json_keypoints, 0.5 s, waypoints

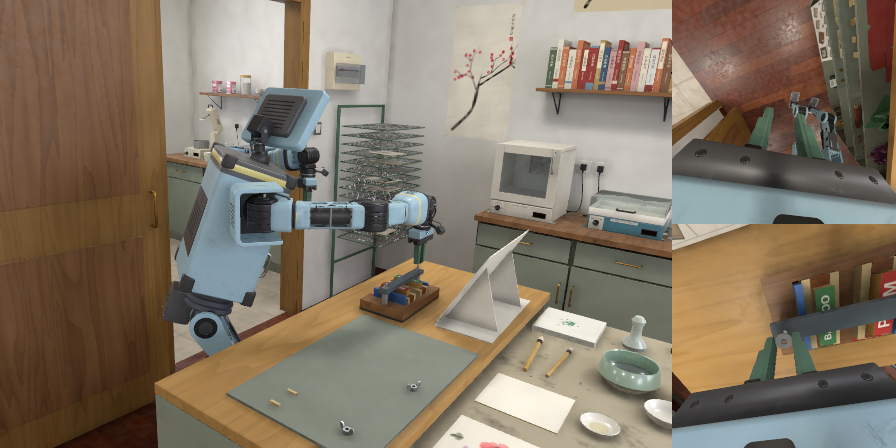R 634 -166 134, 0 0 -100, -82 -58 0, 23. L 342 307 240, 0 0 -100, 1 -100 0, 30. Base. Camera -266 -1772 742, 32 91 -26, 94 -33 4
{"right": {"points": [634.2, -166.2, 253.5, 651.4, -153.9, 133.5, 616.5, -178.7, 133.6]}, "left": {"points": [342.1, 306.6, 360.5, 342.1, 281.8, 240.4, 341.7, 331.8, 240.5]}, "base": [0.0, 0.0, 0.000]}

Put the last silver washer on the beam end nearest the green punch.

{"right": {"points": [633.0, -165.9, 243.8, 647.8, -155.3, 123.7, 617.7, -176.7, 123.8]}, "base": [0.0, -0.1, 0.000]}
